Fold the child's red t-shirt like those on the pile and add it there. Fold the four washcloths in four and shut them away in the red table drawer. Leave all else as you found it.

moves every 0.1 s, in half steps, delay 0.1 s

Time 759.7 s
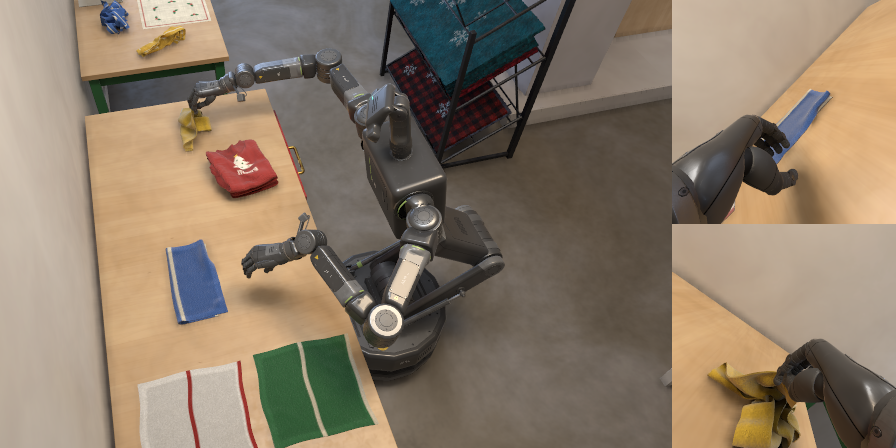C552 R390872669449584485419446477000t514561615i522546622m504551624r487550622l472551609e510838694 L461876501474597500597526498033t515477625i521429625m504429625r487428622l472426609e547848439

R481418472493490527500
R481418476493492527500
R485422479495494526500
R489424477495492524500
R492426475494492522500
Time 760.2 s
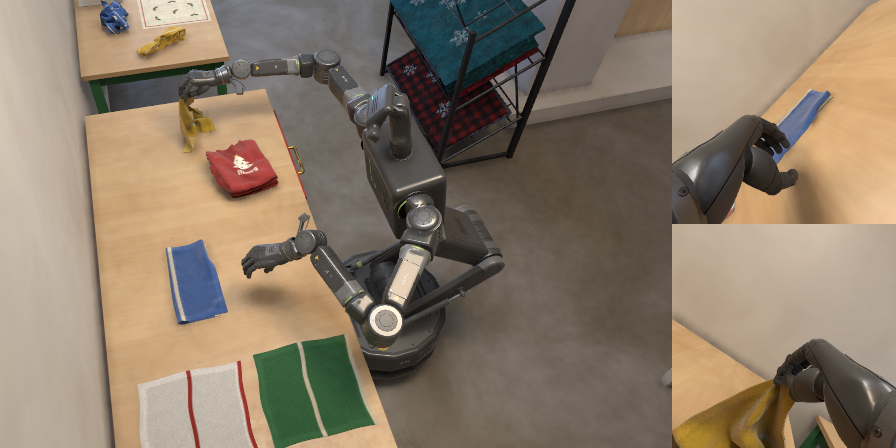C552 R384853663433570477434429475000t514561615i522546622m504551623r487549622l472551609e508839693 L461876501474597500597526498033t515477625i521429625m504429625r487428622l472426609e547848439

R494426478494494522500
R496424481494496522500
R497422483497496523500
R496422486497496523500
R498424489495498524500
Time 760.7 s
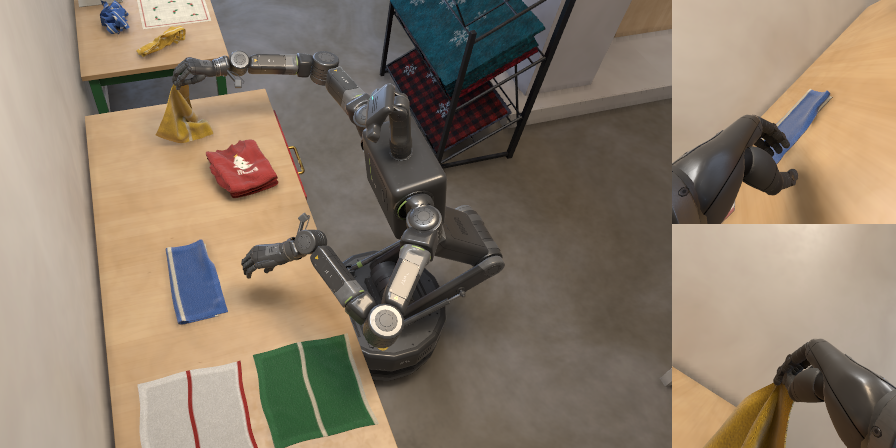C552 R382837659424558471448418475000t514561615i522546622m504551623r487549622l472551609e507839692 L461876501474597500597526498033t515477625i521429625m504429625r487428622l472426609e547848439

R500422493494500522500
R501424495494502522500
R501422497494502522500
R502426499494502522500
R504424502493504520500
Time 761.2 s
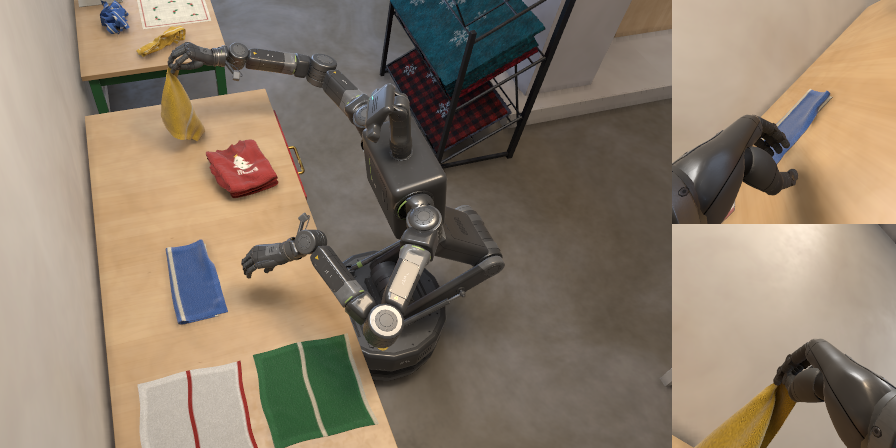C552 R381817657414540469465408479000t514561615i522546622m504551623r487549622l472551609e503841690 L461876501474597500597526498033t515477625i521429625m504429625r487428622l472426609e547848439

R505426501493506520500
R506426503493506520500
R507430505494506517500
R507432508494506517500
R509432511493508516500
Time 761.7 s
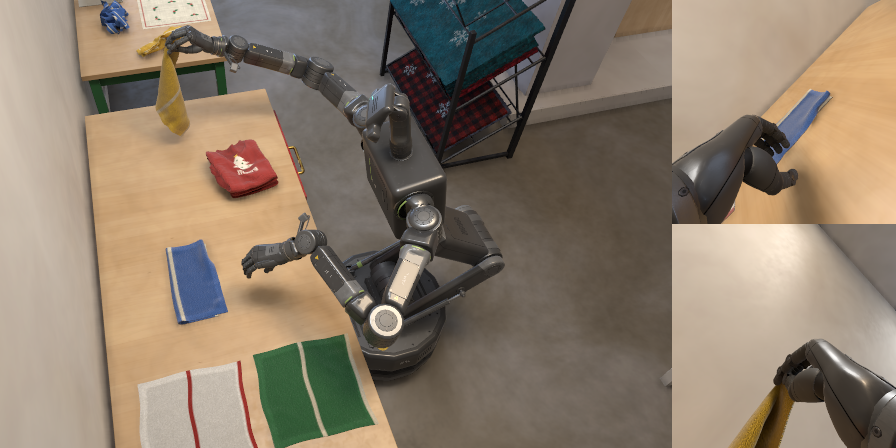C552 R382801658408525471478403485000t514561615i522546622m504551623r487549622l472551609e501842688 L461876501474597500597526498033t515477625i521429625m504429625r487428622l472426609e547848439

R509436511495508515500
R511440510494508513500
R508460507496506509500
R505480501
hold
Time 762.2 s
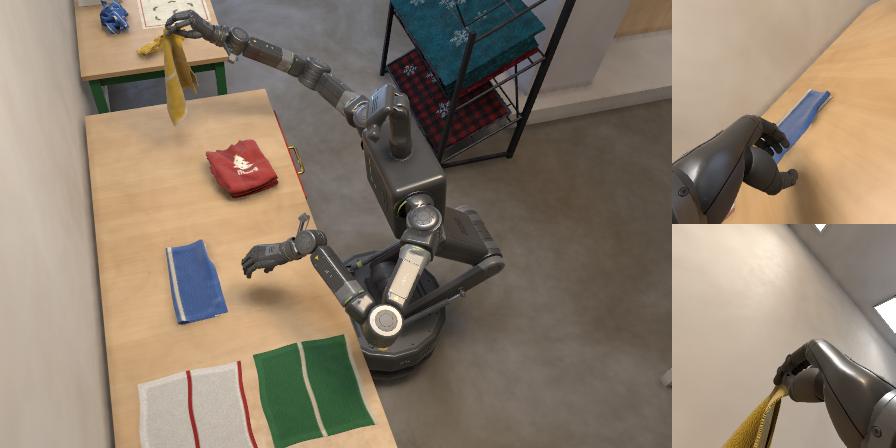C552 R383787661404513476489401491000t514561615i522546622m504551623r487549622l472551609e498842687 L461876501474597500597526498033t515477625i521429625m504429625r487428622l472426609e547848439

hold
hold
hold
hold
hold
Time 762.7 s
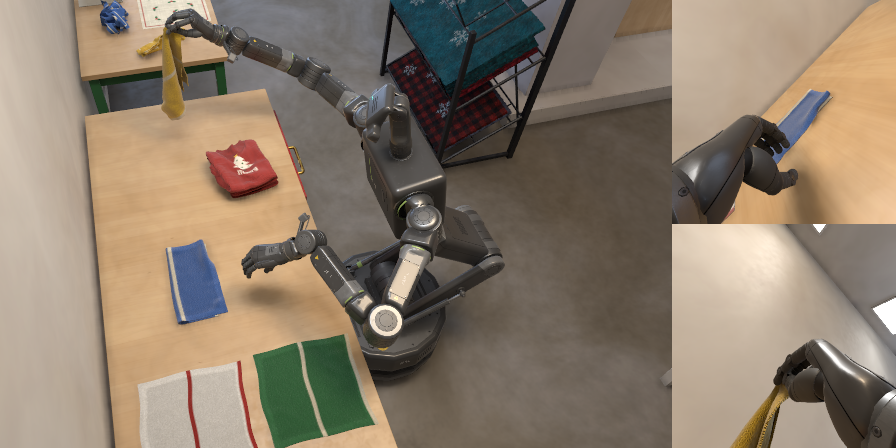C552 R383786661404513476489401491000t514561615i522546622m504551623r487549622l472551609e498842687 L461876501474597500597526498033t515477625i521429625m504429625r487428622l472426609e547848439

hold
hold
hold
hold
hold
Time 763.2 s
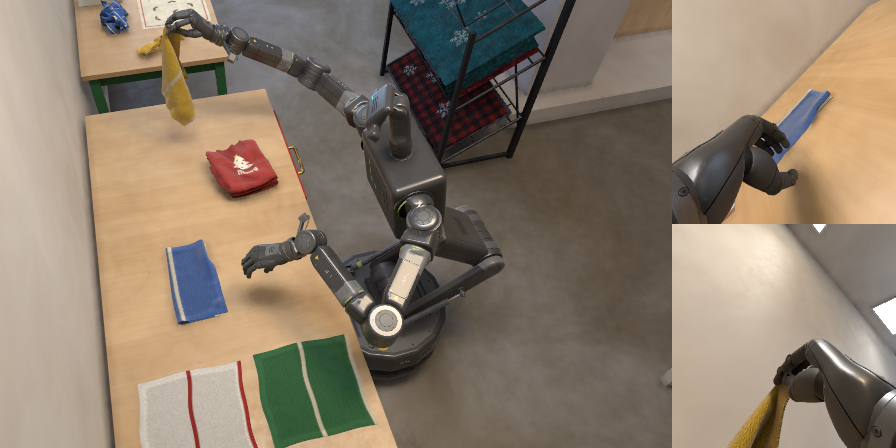C552 R383786661404513476489401491000t514561615i522546622m504551623r487549622l472551609e498842687 L461876501474597500597526498033t515477625i521429625m504429625r487428622l472426609e547848439

hold
hold
hold
hold
hold
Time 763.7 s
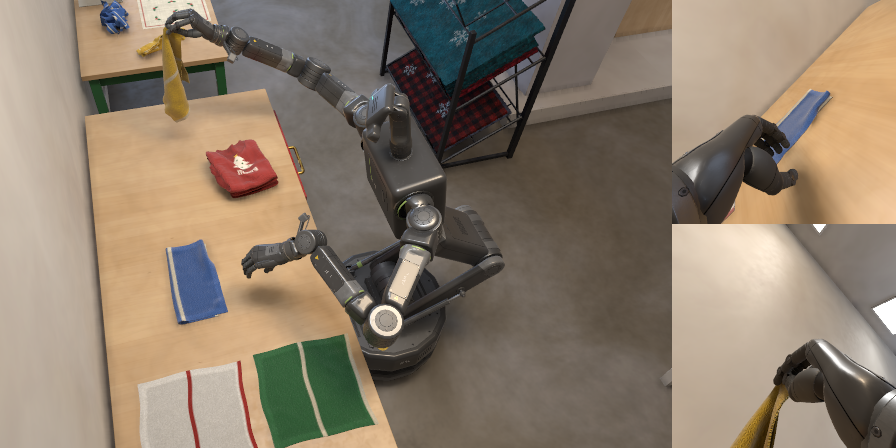C552 R383786661404513476489401491000t514561615i522546622m504551623r487549622l472551609e498842687 L461876501474597500597526498033t515477625i521429625m504429625r487428622l472426609e547848439

hold
hold
hold
hold
hold
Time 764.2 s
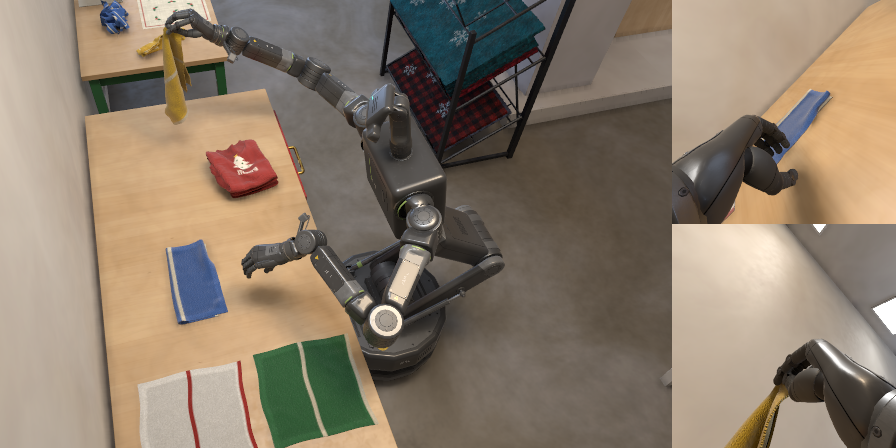C552 R383786661404513476489401491000t514561615i522546622m504551623r487549622l472551609e498842687 L461876501474597500597526498033t515477625i521429625m504429625r487428622l472426609e547848439

hold
hold
hold
hold
hold
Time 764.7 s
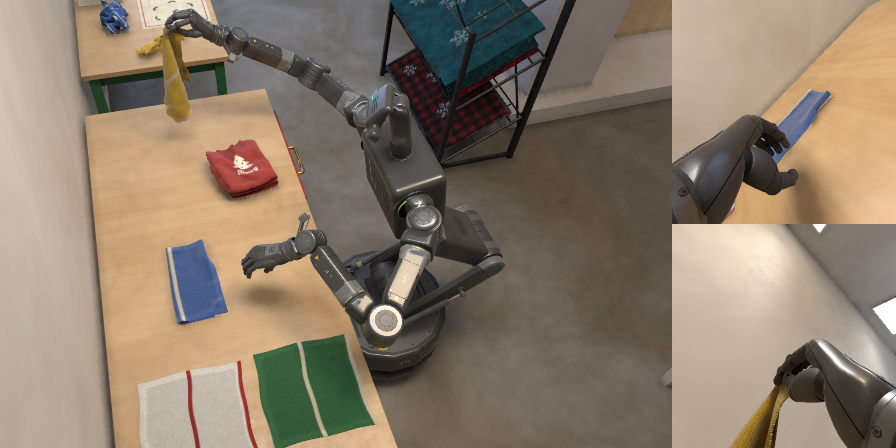C552 R383786661404513476489401491000t514561615i522546622m504551623r487549622l472551609e498842687 L461876501474597500597526498033t515477625i521429625m504429625r487428622l472426609e547848439

hold
hold
hold
hold
hold
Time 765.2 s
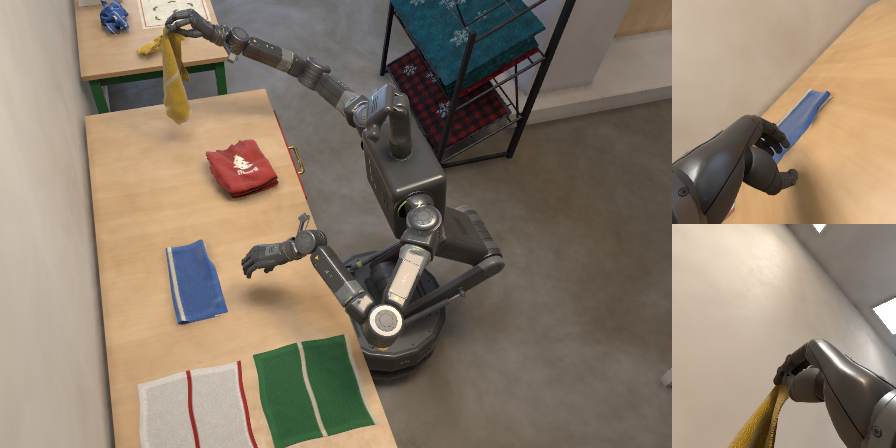C552 R383786661404513476489401491000t514561615i522546622m504551623r487549622l472551609e498842687 L461876501474597500597526498033t515477625i521429625m504429625r487428622l472426609e547848439

hold
hold
hold
hold
R502494499
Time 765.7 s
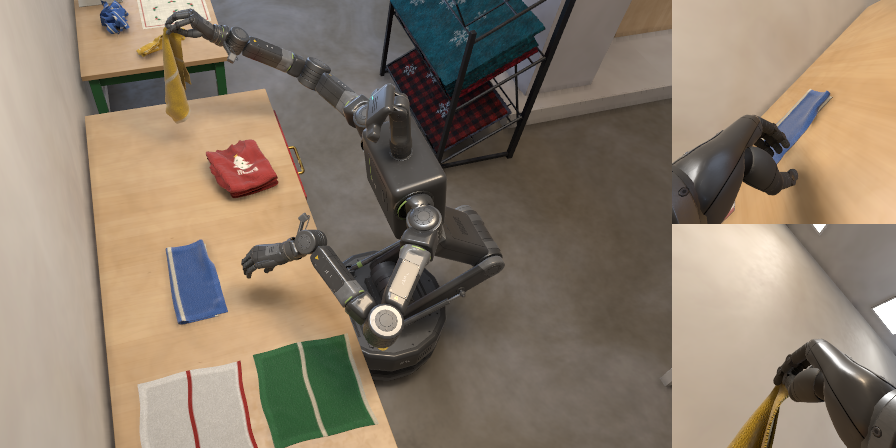C552 R383786661404513476489401491000t514561615i522546622m504551623r487549622l472551609e498842687 L461876501474597500597526498033t515477625i521429625m504429625r487428622l472426609e547848439

R503490501
R503488501501502497500
R503488501501504497500
R504488502
R501488502501504497500
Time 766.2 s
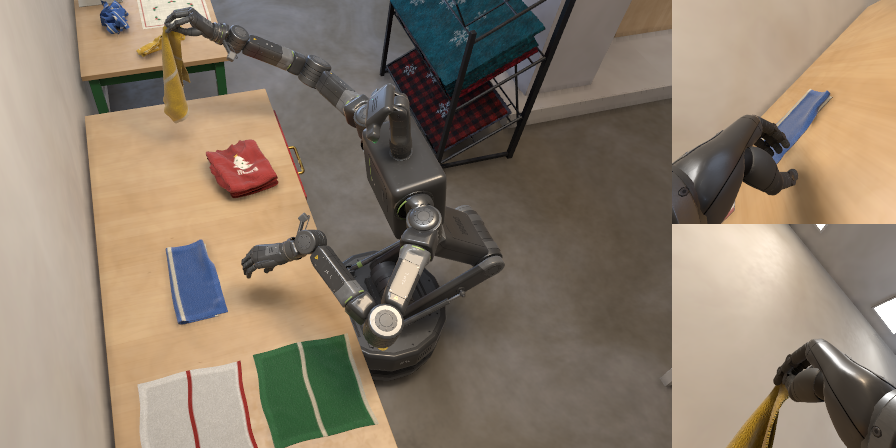C552 R383785662404514477488401491000t514561615i522546622m504551623r487549622l472551609e498839687 L461876501474597500597526498033t515477625i521429625m504429625r487428622l472426609e547848439

R500488504
R503484505501504497500
R502486503501504497500
R503484505501506497500
R500486504500506496500
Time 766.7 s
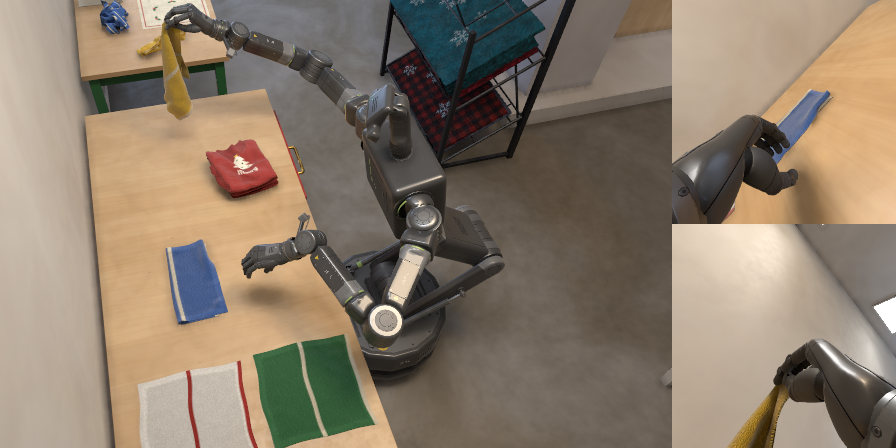C552 R382782663403517481485402491000t514561615i522546622m504551623r487549622l472551609e500833688 L461876501474597500597526498033t515477625i521429625m504429625r487428622l472426609e547848439

R500484507500506496500
R499484505500506496500e504472500
R499486505500508496500e502476496
R498488504500508493500e501480497
R498488504500508493500e493490495
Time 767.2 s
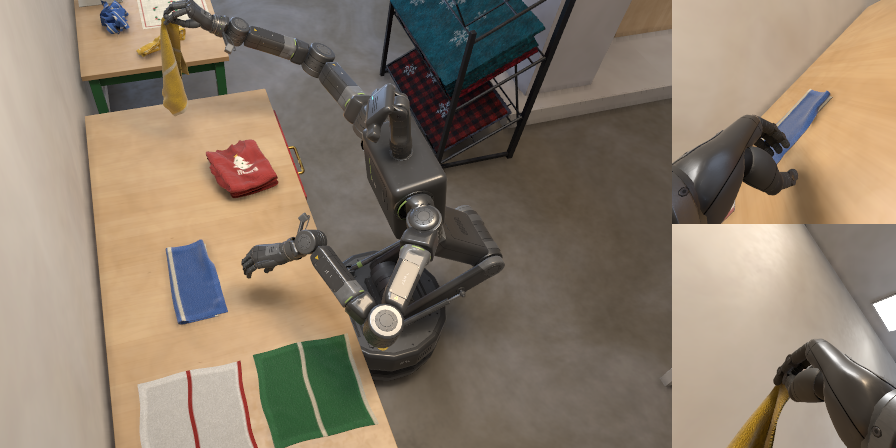C552 R381780665403520486481402492000t514561615i522546622m504551623r487549622l472551609e501827688 L461876501474597500597526498033t515477625i521429625m504429625r487428622l472426609e547848439

R495488503500508493500e485506490 Le498504501
R493490500499508491500e480512489
R494492497499506491500e478516485 Le498504501
R495496491501504490500e477518484
R495498487499502491500e477520484 Le501492502
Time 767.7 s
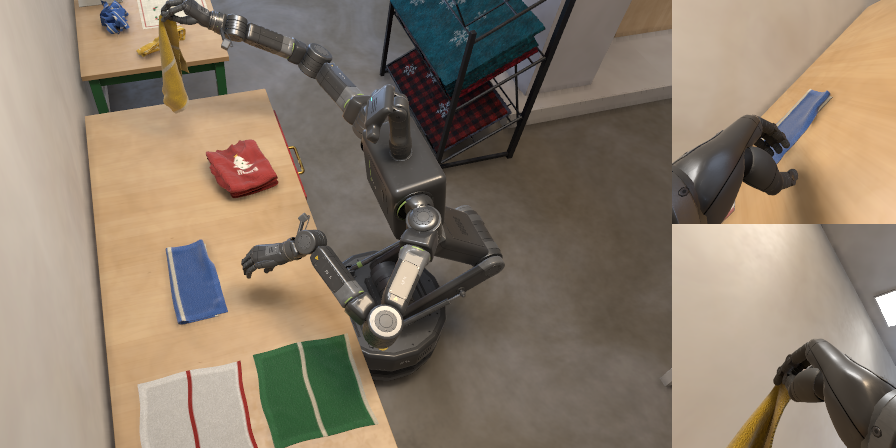C552 R379778666404527491473404494000t514561615i522546622m504551623r487549622l472551609e497829686 L461876501474597500597526498033t515477625i521429625m504429625r487428622l472426609e547849439

R497500483499500491500e476520482
R499502478499498491500e476518482
R498504469501494490500e471520478
R500504452500488488500e469518474
R506504431499480487500e470516473
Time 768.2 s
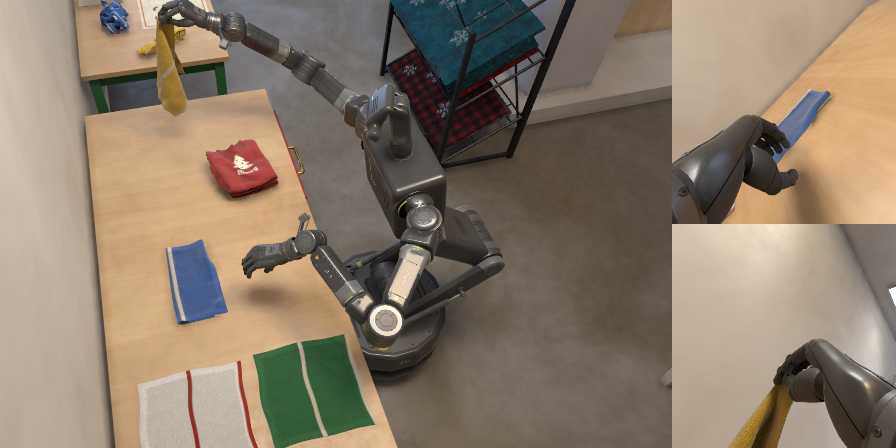C552 R378780661407534490466406494000t514561615i522546622m504551623r487549622l472551609e492833682 L461876501474597500597526498033t515477625i521429625m504429625r487428622l472426609e547848439

R517502423501474486500e475508477
R522500427502472487500e484502484
R523496440501474490500e488498488
R520492451500478493500
R519492461500482496500
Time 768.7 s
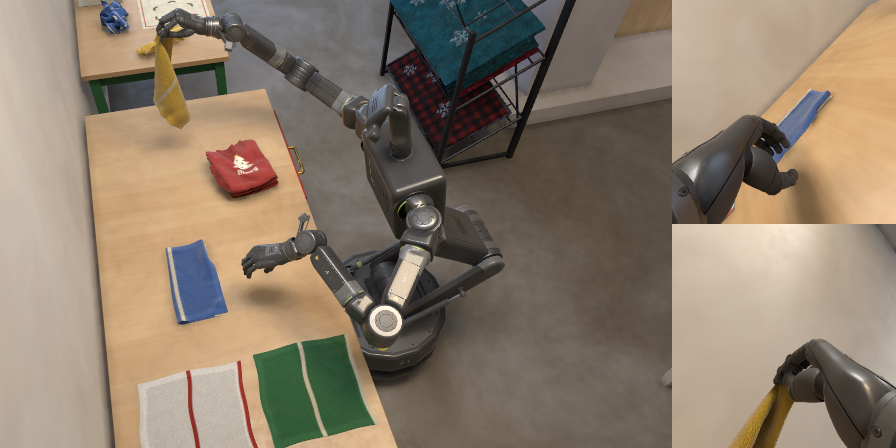C552 R381781645415544473458410486000t514561615i522546622m504551623r487549622l472551609e487835677 L461876501474597500597526498033t515477625i521429625m504429625r487428622l472426609e547848439

R516494472501488497500
R511496482501492497500
hold
hold
hold
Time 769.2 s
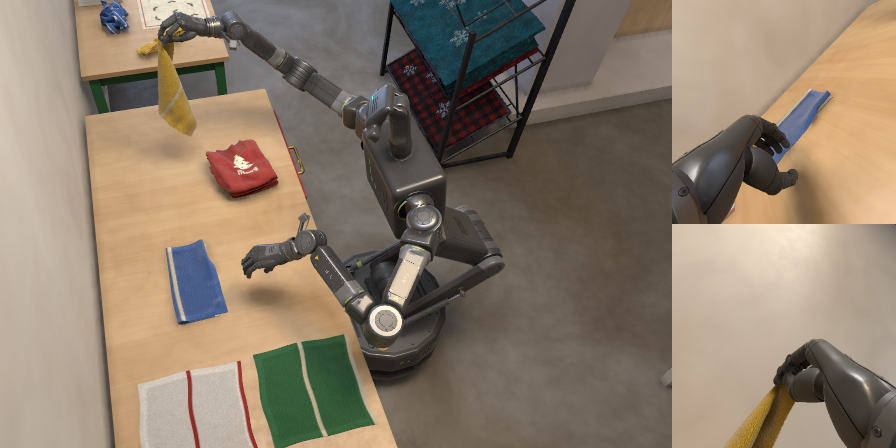C552 R384781638419547465457412481000t514561615i522546622m504551623r487549622l472551609e486834676 L461876501474597500597526498033t515477625i521429625m504429625r487428622l472426609e547848439

hold
hold
hold
hold
hold
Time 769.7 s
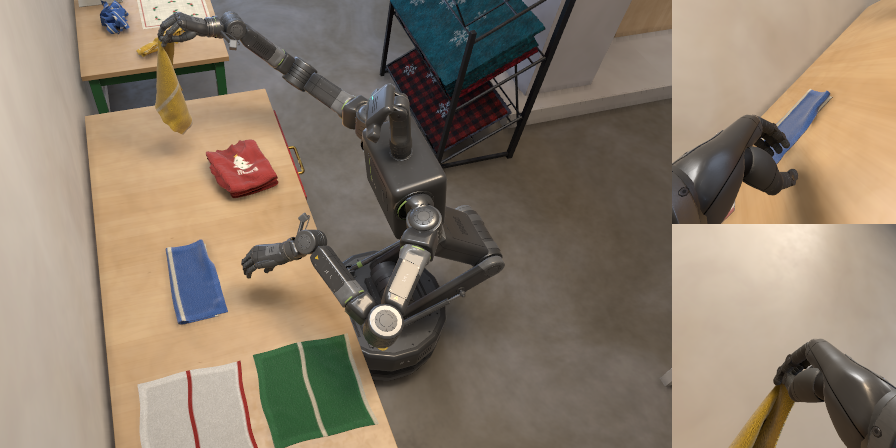C552 R384781638419547465457412481000t514561615i522546622m504551623r487549622l472551609e486834676 L461876501474597500597526498033t515477625i521429625m504429625r487428622l472426609e547848439

hold
hold
hold
hold
hold
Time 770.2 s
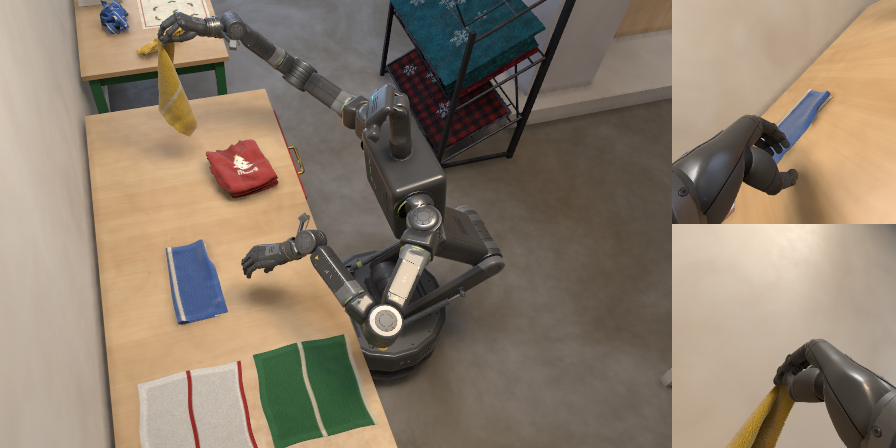C552 R383781638419547465457412481000t514561615i522546622m504551623r487549622l472551609e486834676 L461876501474597500597526498033t515477625i521429625m504429625r487428622l472426609e547848439

R508496486500498500500 L507494496499502503500
R514496469 L511490496501504506500t500501500m500499500r500499500l500499500
R520496447500496500500 L518486492502504511500
R523496433500494500500 L523484491503506512500i500499500m500499500
R525496428500492500500 L524480490501508513500t500501500m500499500
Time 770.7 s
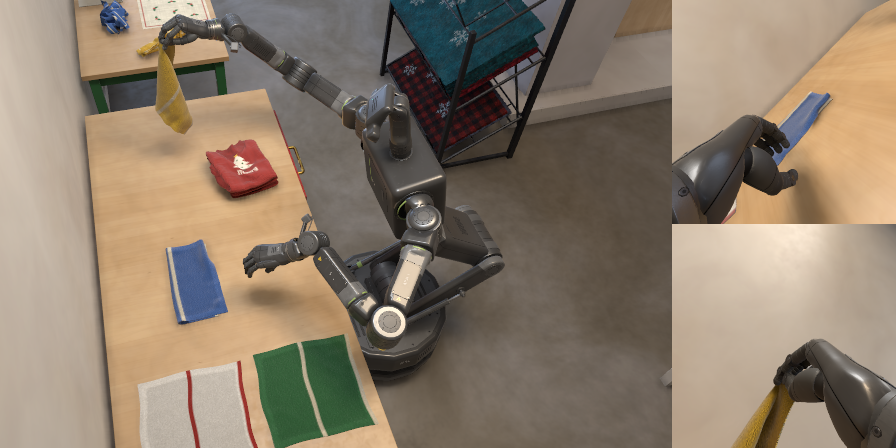C552 R385781633420547463457412481000t514561615i522546622m504551623r487549622l472551609e485834676 L462874500471596501596529496034t515478625i521429625m504428625r487427622l472426609e550848438

R526496429501494502500 L524480493501508513500l500499500
R526496429501494502500 L522482494502508515500
R526498429500494500500e487498486 L522482494504508514500t500501500i500499500m500499500r500499500
R526496429500492500500e486496485 L520480495504508514500
R527496431500492500500e485496483 L521482497501508513500t500502500r500499500l500499500
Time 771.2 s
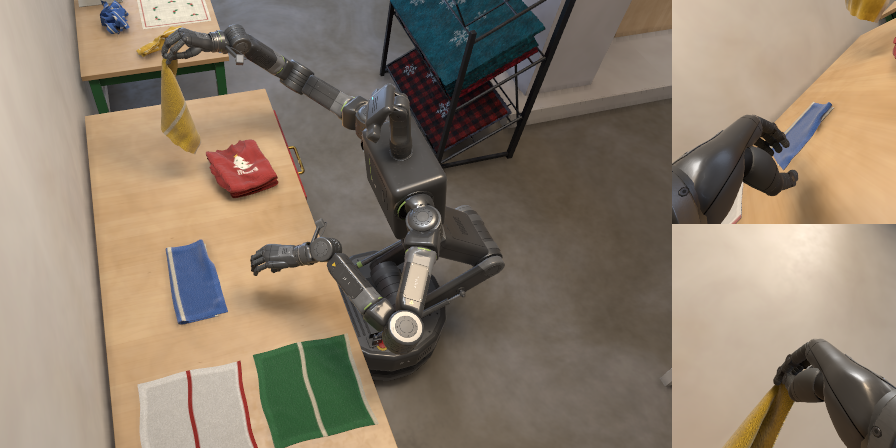C552 R391781614422547459458412478000t514561615i522546622m504551623r487549622l472551609e482835672 L467869499459591505590542490037t515479625i521427625m504427626r487427622l472425609e563847434

R525496432500494500500 L520482498501508513500
R524498430500494500500 L520482498501508513500i500499500m500499500r500499500
R525498432500494500500 L518482499504508514500
R523498433500492500500 L518484499502508515500l500499500
R524498435 L516484500502506515500
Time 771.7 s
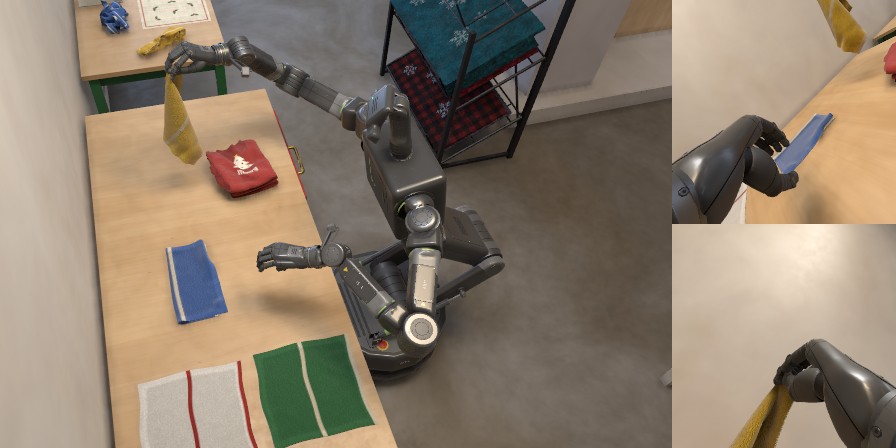C552 R397781597424547455459412476000t514561615i522546622m504551623r487549622l472551609e478835667 L471865498449585510584552485039t514480625i521426625m504426626r487426622l472424609e572846433

R524498435500494500500 L515482503503506512500t501501500i500499500m500499500r500499500l500499500
R526498434500494500500 L514482504503506512500
R528498437500492500500 L511484503503506512500t500502500i500499500m500499500r500499500l500499500
R533498437500494500500 L512484505504506511500t500501500r500499500
R536500439500494500500e487494473 L513484506504506511500t500501500i500499500m500499500r500499500l500498500
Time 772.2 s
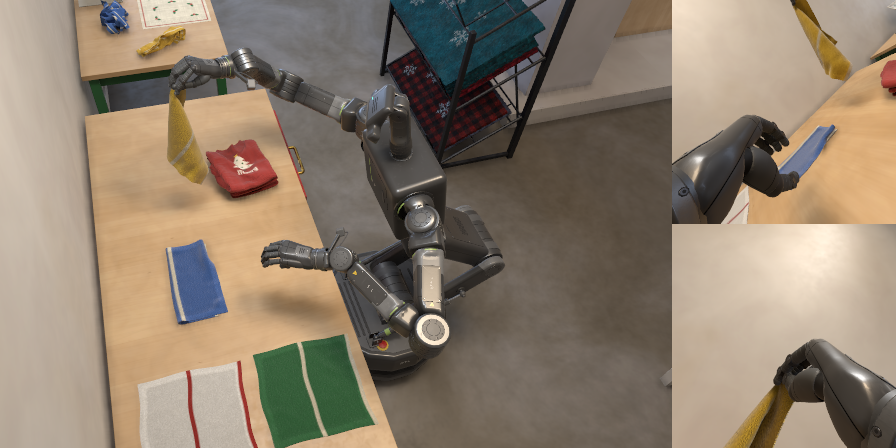C552 R402781582427547451461412474000t514561615i522546622m504551623r487549622l472551609e474835661 L474862499441580514578560482041t515481625i521425625m504425626r487425622l472423609e577846432

R540500442502494499500 L513484506504506511500t500501500
R544502444502494499500 L511484507504506511500i500499500m500499500r500499500
R547504445501494497500 L510484508503506510500t500501500
R548504444500494500500 L508484509502506511500t500501500i500499500m500499500r500498500l500499500
R550502447500494500500 L508484509503506512500t500501500r500499500
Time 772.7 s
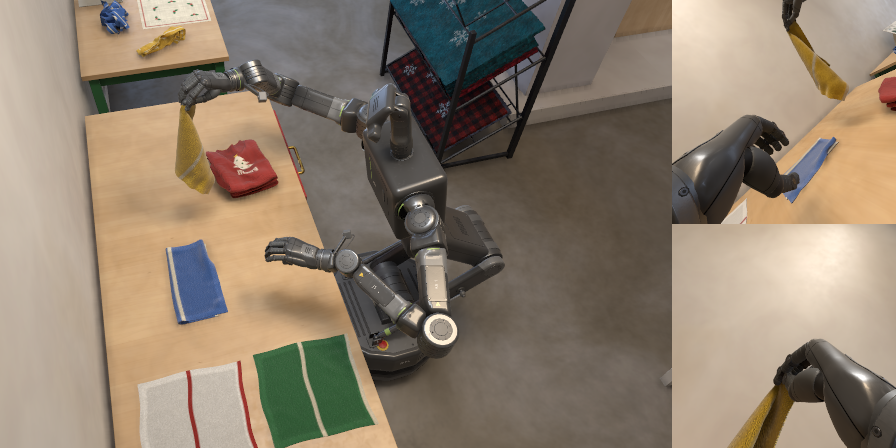C552 R413782566430549448461413471000t514561615i522546622m504551623r487549622l472551609e470835653 L476858501434573520570569480044t515483625i521424625m504424626r487423622l472421609e582845432

R553504448500494500500 L509486511504506511500t500502500i500498500m500498500r500499500
R556504449502494499500 L510484513504506511500i500499500r500499500
R559504450502494499500e489492474 L508484514504506511500i500499500l501499500
R560504451502494499500e490490476 L506486515503506512500r500499500
R561506453499492498500 L505486516503506512500t500501500i500499500m500499500r500499500l500498500
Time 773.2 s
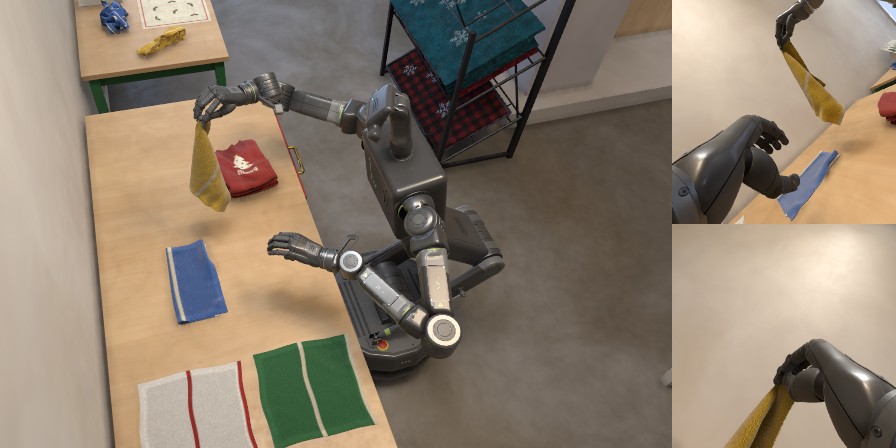C552 R426784553433549445462413468000t514561615i522546622m505551623r487549622l472551609e468834646 L477854504429565525562576479047t515484624i521422625m504422626r487422622l472420609e584847433

R562506455499494498500 L505486516504506511500l500499500
R560506456501494497500 L505486516503506510500t500501500i500499500r500499500
R552504463502494499500 L504488514502504508500
R538504473 L503490512502504508500
R521502488
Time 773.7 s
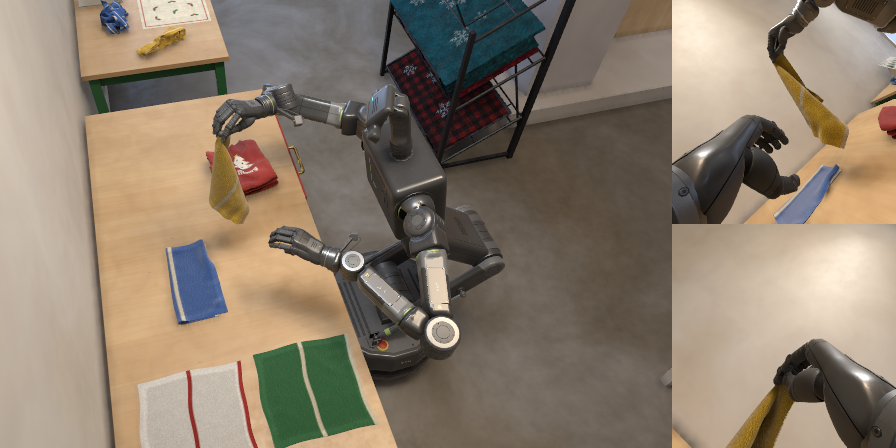C552 R440785542436550441463413466000t514561615i522546622m505551623r487549622l472551609e465833638 L478851507425559530554581478049t515485625i521421625m504421626r487421622l473418609e584850433

hold
R504496502
hold
hold
L501498502
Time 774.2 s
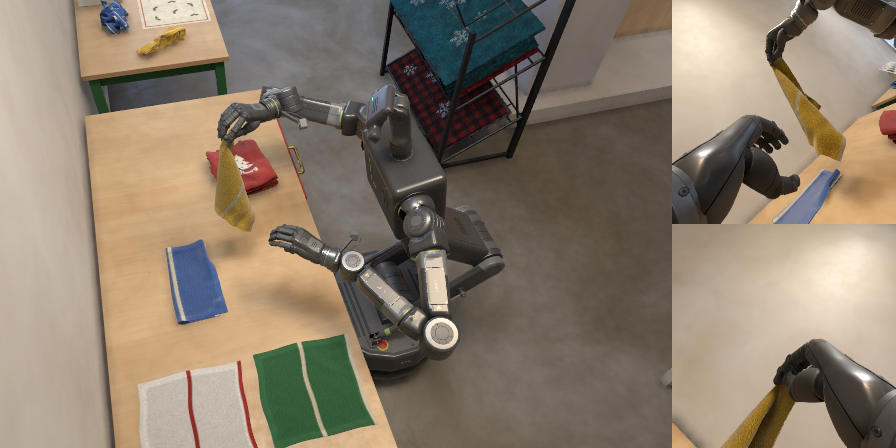C552 R441786541436550441463414466000t514561615i522546622m505551623r487549622l472551609e465832637 L478851508424557531553582478049t515485625i521421625m504421626r487421622l473418609e584850433

hold
R501500506 L499498503
hold
hold
hold
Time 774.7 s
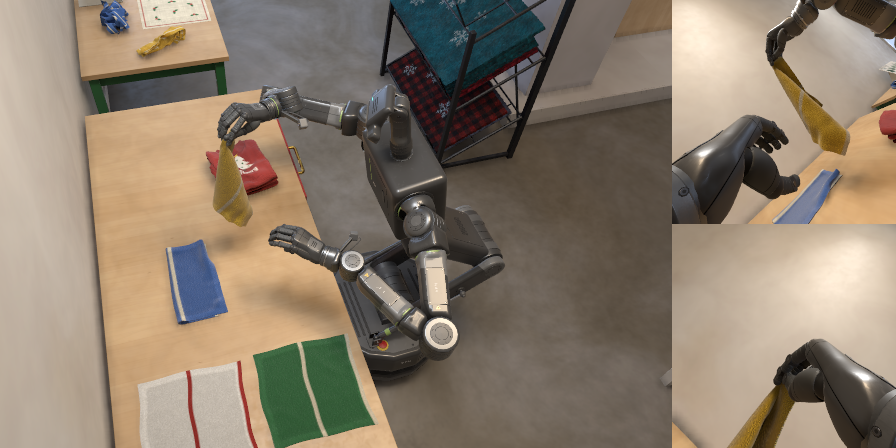C552 R441786541436550441463414466000t514561615i522546622m505551623r487549622l472551609e465833638 L478851508424557531553582478049t515485625i521421625m504421626r487421622l473418609e583850433

hold
hold
hold
hold
hold
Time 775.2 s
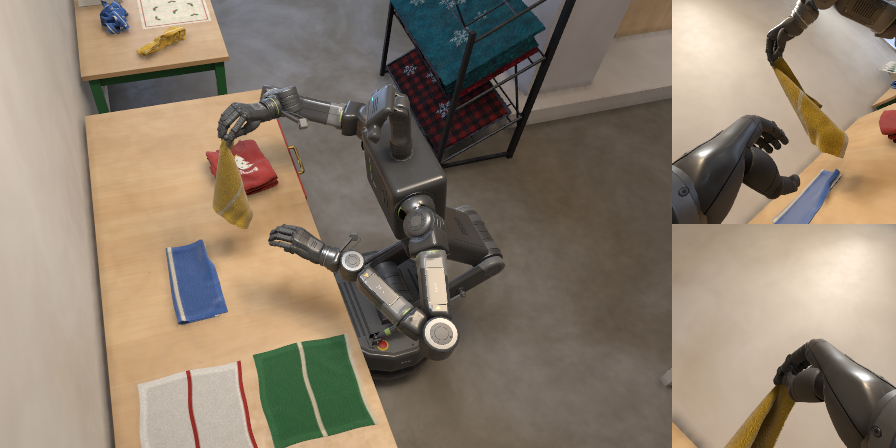C552 R441786541436550441463414466000t514561615i522546622m505551623r487549622l472551609e465833638 L478851508424557531553582478049t515485625i521421625m504421626r487421622l473418609e583850433

hold
hold
hold
hold
hold
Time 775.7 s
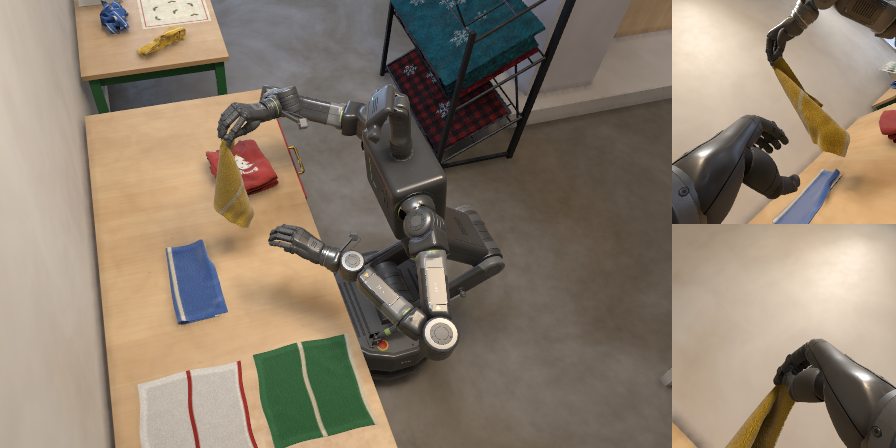C552 R441786541436550441463414466000t514561615i522546622m505551623r487549622l472551609e465833638 L478851508424557531553582478049t515485625i521421625m504421626r487421622l473418609e583850433

hold
hold
hold
hold
hold
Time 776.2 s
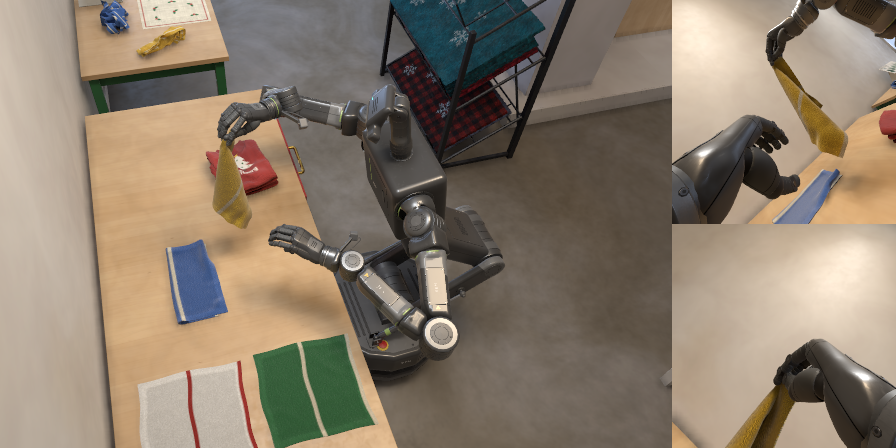C552 R441786541436550441463414466000t514561615i522546622m505551623r487549622l472551609e465833638 L478851508424557531553582478049t515485625i521421625m504421626r487421622l473418609e583850433

hold
hold
hold
hold
hold
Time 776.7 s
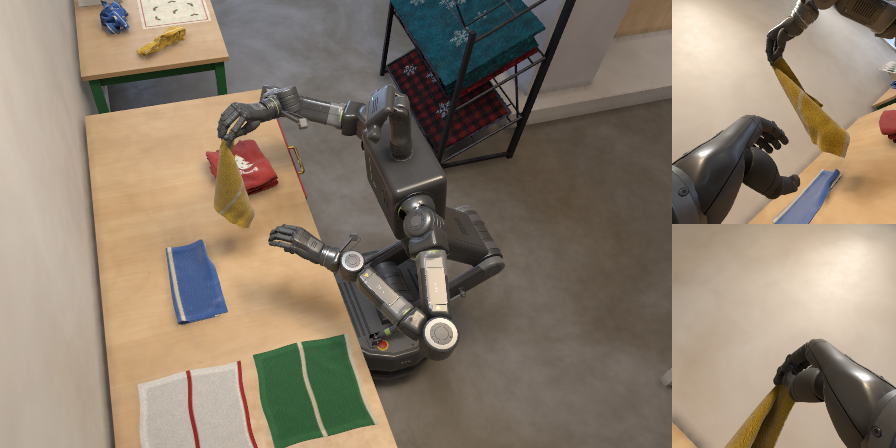C552 R441786541436550441463414466000t514561615i522546622m505551623r487549622l472551609e465833638 L478851508424557531553582478049t515485625i521421625m504421626r487421622l473418609e583850433

hold
hold
hold
hold
hold
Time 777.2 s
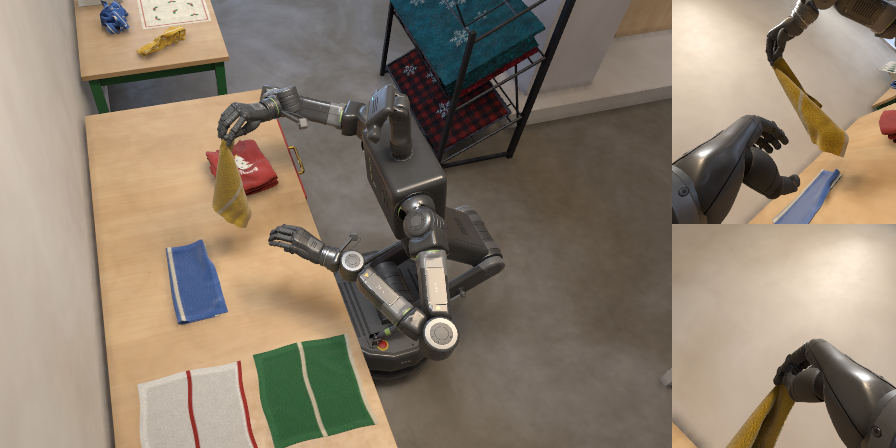C552 R441786541436550441463414466000t514561615i522546622m505551623r487549622l472551609e465833638 L478851508424557531553582478049t515485624i521421625m504421626r487421622l473418609e583850433

hold
hold
hold
hold
hold
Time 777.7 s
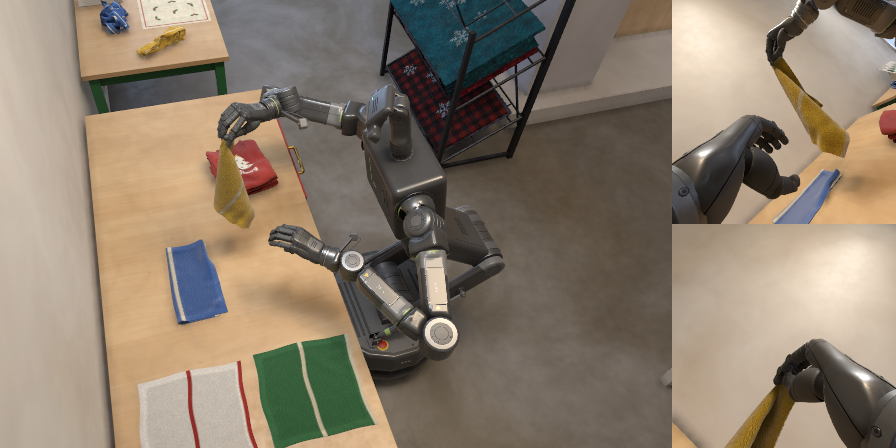C552 R441786541436550441463414466000t514561615i522546622m505551623r487549622l472551609e465833638 L478851508424557531553582478049t515485625i521421625m504421626r487421622l473418609e583850433

R499494498500504500500 L498492504504496500500
R496488493500508500500 L492484507508494498500t500499500i500501500m500501500r500501500l500501500
R493482488500512500500 L484474509514490496500
R491480484498514501500 L480468509519488496500l500501500e457510502
R491478480498516501500 L478466510523486496500m500501500r500501500e452514505
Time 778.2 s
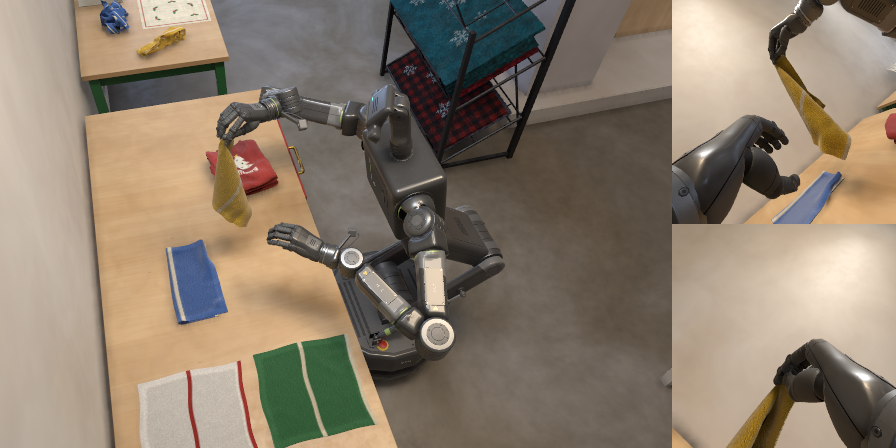C552 R440784540434550444462414467000t514561615i522546622m505551623r487549622l472551609e465831635 L476848509424557531555582485048t515485625i521422625m504421626r487421622l473419609e580852433

R491476480500518500500 L478466510523484496500r500502500l500501500e449516504
R491474480500518500500 L478464510523484496500t501495500i500503500m500502500r500501500
R489476481500518500500 L478464510523484496500t500498500i500502500r500502500
R489476481500518500500 L477464511521486497500t500494499i500503499m500502499r500501500l500501500
R491476480501518502500 L477466511521486497500t500499500i500501500r500502500l500502500
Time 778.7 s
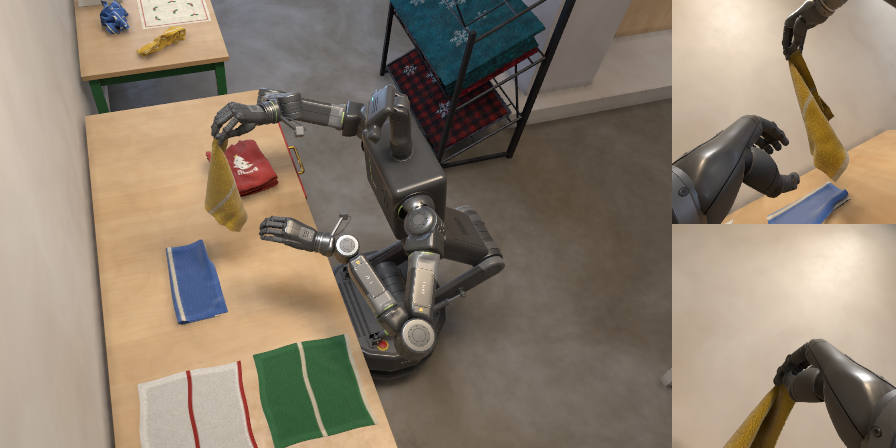C552 R437779535427550454457414474000t514561615i522546622m505551623r487549622l472551609e464824624 L470840510422553533559581508043t515482625i521424625m504423626r487423622l472420609e567855435

R492476482501518502500 L477466511523484496500t500501500m500501500r500501500
R492476482498518501500 L478464510523484496500t500501500i500499500m500499500r500501500
R489478481498518501500 L478464510523484496500i500501500m500501500l500501500
R489476481500518500500 L477464511521486497500i499500500m501500500r500501500l500502500
R489478481500516500500 L478466513521486497500t500495500i500503500m500502500
